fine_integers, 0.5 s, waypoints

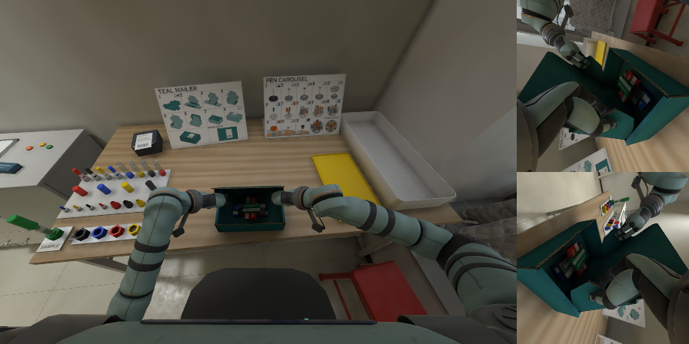R 386 -67 147, 56 2 -83, 6 100 6, 0, tips 13 21 104, 16 30 101, 4 32 102. L 379 128 146, 56 2 -83, -13 99 -6, 0, tips 13 -22 104, 17 -32 101, 4 -33 102. Base. Head 0 49. Camera 88 -1 664, 62 0 -78, 0 -100 0
38606,-6748,14669,1037,25449,530,0,1291,2099,10393,1642,3033,10051,414,3218,10196,37875,12798,14605,-1828,25402,-238,0,1319,-2238,10367,1663,-3165,10126,406,-3314,10247,0,0,0,13,8599

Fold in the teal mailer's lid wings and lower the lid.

37997,-6977,13851,99,24749,297,0,1494,4004,9793,1443,2140,9455,414,2919,9998,37321,13033,13772,-750,24801,12,0,1593,-5042,9229,1396,-1851,9286,506,-2709,9842,5,5,0,8,8600
